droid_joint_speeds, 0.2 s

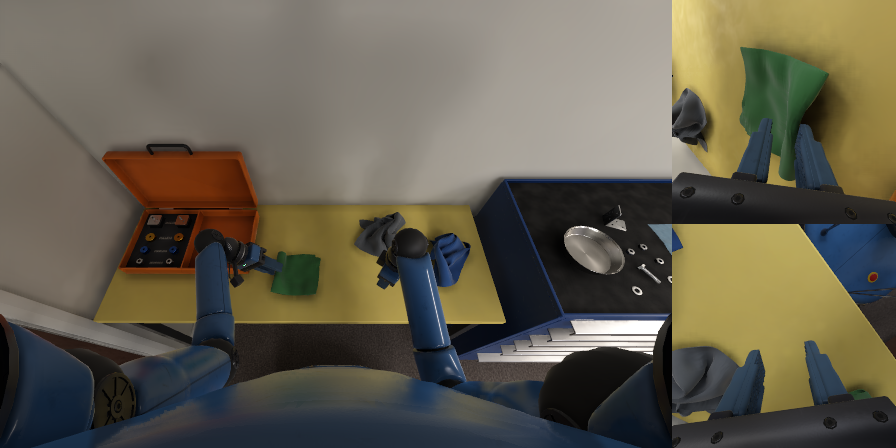R joints -9 -5 112 4 -104 -47, 410 -148 112, 5 8 -100, -84 54 0, 44. L joints 18 7 80 38 -99 -16, 460 195 60, 0 -64 -77, 0 77 -64, 27. Torso joints 775. Base. Head 0 57. Camera 100 0 887, 54 0 -84, 0 -100 0

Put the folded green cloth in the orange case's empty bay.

[0.00, 0.00, 0.00, 0.00, 0.00, 0.00, 0.53, 0.03, -0.06, 0.33, -0.13, -0.18, 0.11, 0.65, 0.000, 0.000, 0.000, 0.00, 0.00, 0.00]
